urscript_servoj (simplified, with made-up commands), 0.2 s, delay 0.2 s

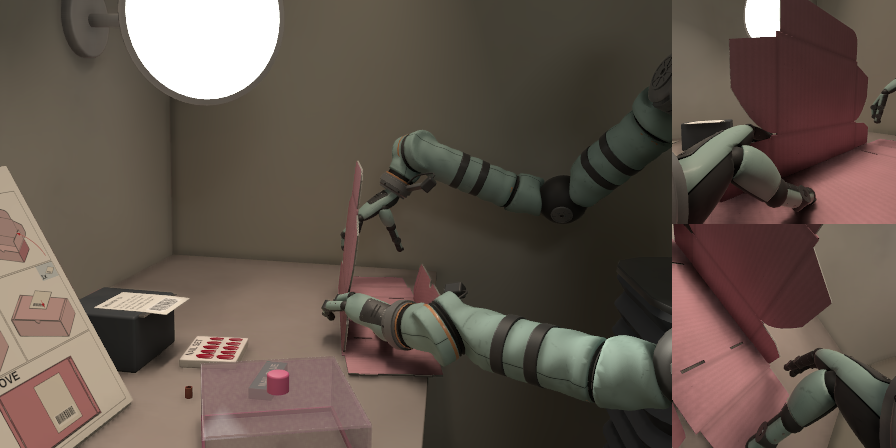R joints 32 37 1 86 73 -96 18, 553 -352 852, -10 -3 -99, 94 32 -11, 81, tips 13 -11 103, 18 89 104, 4 90 105. L joints 26 5 -28 76 46 -15 21, 543 -60 803, 26 -78 -57, -91 0 -41, 59, tips 18 -8 105, 18 -81 105, 3 -78 105. Torso joints 249. Base. Camera 424 884 1120, 16 -97 -17, -99 -17 3
right: servoj([0.5547, 0.6413, 0.0121, 1.4933, 1.2666, -1.6762, 0.3078])
right: rq_move(0)
right: set_thumb([0.013, -0.011, 0.103])
right: set_index([0.018, 0.089, 0.104])
right: set_middle([0.004, 0.090, 0.105])
left: servoj([0.4522, 0.0813, -0.4942, 1.3222, 0.7970, -0.2551, 0.3645])
left: rq_move(68)
left: set_thumb([0.018, -0.008, 0.105])
left: set_index([0.018, -0.081, 0.105])
left: set_middle([0.003, -0.078, 0.105])
set_torso([0.249])
set_base([0.000, 0.000, 0.0000])

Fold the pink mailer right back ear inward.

right: servoj([0.6214, 0.5778, -0.0271, 1.2617, 1.1461, -1.4795, 0.1339])
right: set_thumb([0.013, -0.010, 0.103])
left: servoj([0.4642, 0.0958, -0.5271, 1.2962, 0.8231, -0.2159, 0.3557])
left: rq_move(42)
left: set_thumb([0.012, 0.001, 0.105])
left: set_index([0.018, -0.080, 0.105])
set_base([0.000, 0.000, -0.0002])
